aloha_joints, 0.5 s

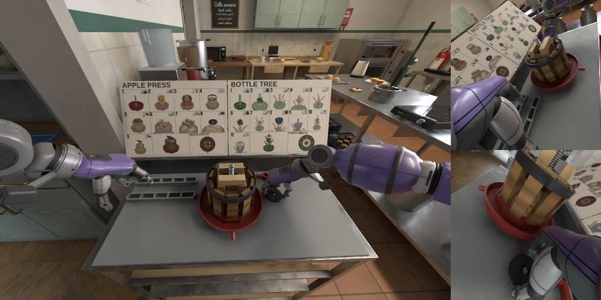R joints 79 71 -83 98 108 -45 -53, 438 -272 33, 0 0 -100, 42 91 -1, 36, tips 15 12 124, 15 83 125, 6 43 74, -10 40 66. L joints 114 70 -95 124 93 -52 -2, 415 168 198, 0 0 -100, -57 82 0, 59, tips 15 4 124, 15 -98 125, 6 -44 74, -10 -40 66. Torso joints 492. Base. Head -12 38. Camera 137 -18 517, 77 -16 -61, -21 -98 0
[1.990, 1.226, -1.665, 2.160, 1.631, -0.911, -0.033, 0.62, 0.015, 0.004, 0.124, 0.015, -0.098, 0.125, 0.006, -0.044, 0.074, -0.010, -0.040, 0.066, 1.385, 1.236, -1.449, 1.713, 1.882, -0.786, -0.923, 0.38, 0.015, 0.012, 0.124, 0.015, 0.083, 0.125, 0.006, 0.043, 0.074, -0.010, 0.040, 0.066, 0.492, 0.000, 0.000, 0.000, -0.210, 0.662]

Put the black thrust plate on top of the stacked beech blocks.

[1.990, 1.226, -1.665, 2.160, 1.631, -0.911, -0.033, 0.62, 0.015, 0.004, 0.124, 0.015, -0.098, 0.125, 0.006, -0.044, 0.074, -0.010, -0.040, 0.066, 1.384, 1.236, -1.449, 1.713, 1.882, -0.785, -0.922, 0.19, 0.017, 0.037, 0.120, 0.017, 0.058, 0.121, 0.006, 0.044, 0.068, -0.010, 0.040, 0.061, 0.492, 0.000, 0.000, 0.000, -0.208, 0.663]
